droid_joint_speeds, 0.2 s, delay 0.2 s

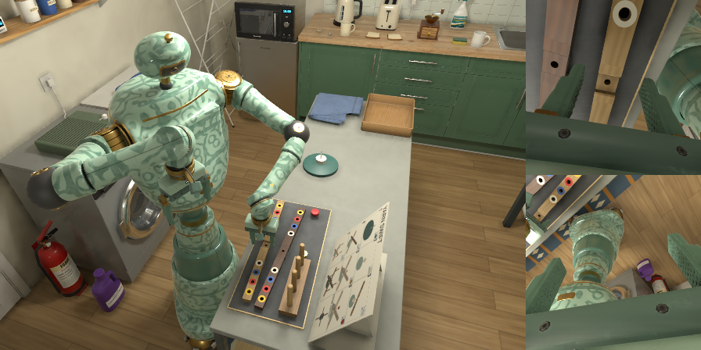R joints 120 48 -93 113 -109 123 -157, 371 -226 442, 0 0 -100, 0 -100 0, 110. L joints 72 16 -105 92 94 -85 43, 379 28 74, -1 2 -100, -89 -46 0, 60. Torso joints 466. Base. Camera 994 -567 1127, -54 54 -65, 72 69 -3

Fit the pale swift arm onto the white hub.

[0.00, 0.00, 0.00, 0.00, 0.00, 0.00, 0.00, 0.00, 0.00, 0.01, 0.01, 0.00, 0.01, 0.01, -0.02, 0.46, 0.000, 0.000, 0.000, 0.00]
